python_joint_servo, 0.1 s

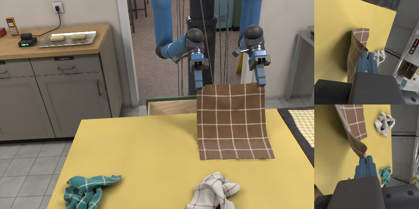R joints -27 -6 131 -21 -78 -67, 501 -88 987, 77 0 -64, 64 0 77, 3. L joints -13 -10 134 -10 -75 101, 500 159 984, 76 0 -65, 65 0 76, 2. Torso joints 681. Base. Camera 1492 -210 1547, -84 -4 -54, -1 100 -7
right.servo_j([-0.473, -0.109, 2.280, -0.366, -1.366, -1.174])
right.gripper.move(0.003)
left.servo_j([-0.224, -0.181, 2.343, -0.179, -1.310, 1.760])
left.gripper.move(0.002)
torso.move(0.681)
base.move(0.000, 0.000, 0.000)

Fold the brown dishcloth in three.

right.servo_j([-0.520, -0.196, 2.310, -0.403, -1.331, -1.115])
right.gripper.move(0.005)
left.servo_j([-0.249, -0.276, 2.373, -0.201, -1.250, 1.794])
left.gripper.move(0.000)
